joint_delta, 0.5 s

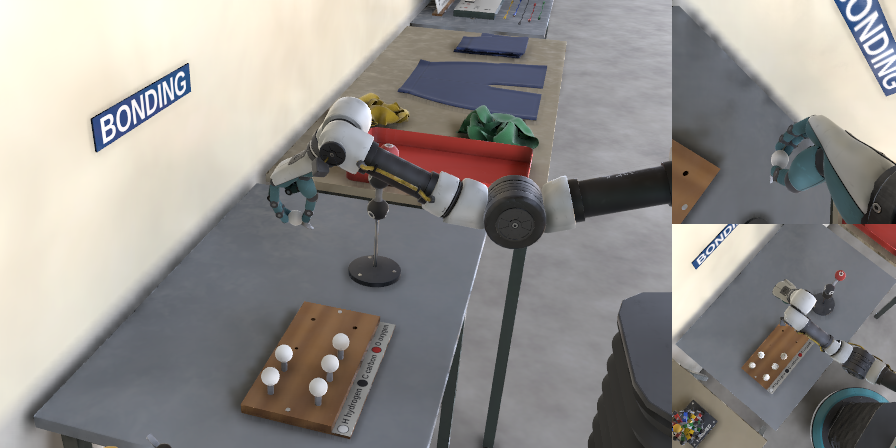R joints 68 -1 49 -12 -78 1, 725 -260 184, -4 -16 -99, 100 -9 -3, 22, tips 16 28 124, 24 64 125, 7 65 125, -10 42 56, -22 41 51. Torso joints 307. Base. Camera 431 910 823, 16 -86 -48, -98 -19 2

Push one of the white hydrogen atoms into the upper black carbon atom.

R577524432362374448485t501514496i499494498m500493497r500500501l500500500 B500500500
